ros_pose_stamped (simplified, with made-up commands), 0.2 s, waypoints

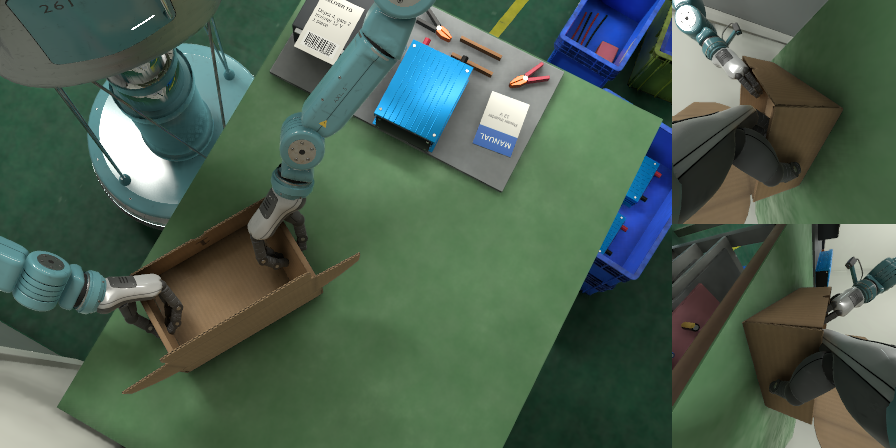R 529 -114 37, 70 9 -71, -17 99 -4, 3, tips 16 34 124, 20 53 123, 5 52 124. L 496 120 44, 56 14 -82, -14 99 7, 23, tips 15 -27 124, 21 -67 125, 4 -63 125. Base. Camera 754 96 1408, -19 8 -98, 40 92 0
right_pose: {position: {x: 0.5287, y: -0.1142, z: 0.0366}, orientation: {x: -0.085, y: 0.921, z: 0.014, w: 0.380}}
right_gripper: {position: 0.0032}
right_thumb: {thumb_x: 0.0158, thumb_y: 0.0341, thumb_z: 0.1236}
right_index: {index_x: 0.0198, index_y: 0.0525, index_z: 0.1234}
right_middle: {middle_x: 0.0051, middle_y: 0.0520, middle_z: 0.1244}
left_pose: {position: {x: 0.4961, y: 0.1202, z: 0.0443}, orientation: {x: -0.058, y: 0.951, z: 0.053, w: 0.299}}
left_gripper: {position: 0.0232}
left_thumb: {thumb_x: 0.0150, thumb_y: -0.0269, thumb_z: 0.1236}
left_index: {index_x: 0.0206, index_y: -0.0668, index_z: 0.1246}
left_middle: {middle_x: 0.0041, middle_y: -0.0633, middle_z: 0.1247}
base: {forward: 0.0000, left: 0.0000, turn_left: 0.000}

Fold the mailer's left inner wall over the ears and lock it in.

right_pose: {position: {x: 0.5259, y: -0.1151, z: 0.0303}, orientation: {x: -0.086, y: 0.921, z: 0.016, w: 0.381}}
right_gripper: {position: 0.0000}
right_thumb: {thumb_x: 0.0234, thumb_y: 0.0652, thumb_z: 0.1095}
right_index: {index_x: 0.0202, index_y: 0.0374, index_z: 0.1161}
right_middle: {middle_x: 0.0050, middle_y: 0.0396, middle_z: 0.1173}
left_pose: {position: {x: 0.4984, y: 0.1225, z: 0.0442}, orientation: {x: -0.073, y: 0.952, z: -0.007, w: 0.297}}
left_gripper: {position: 0.0050}
left_thumb: {thumb_x: 0.0160, thumb_y: -0.0365, thumb_z: 0.1216}
left_index: {index_x: 0.0206, index_y: -0.0597, index_z: 0.1236}
left_middle: {middle_x: 0.0041, middle_y: -0.0588, middle_z: 0.1236}
base: {forward: -0.0001, left: 0.0000, turn_left: 0.000}
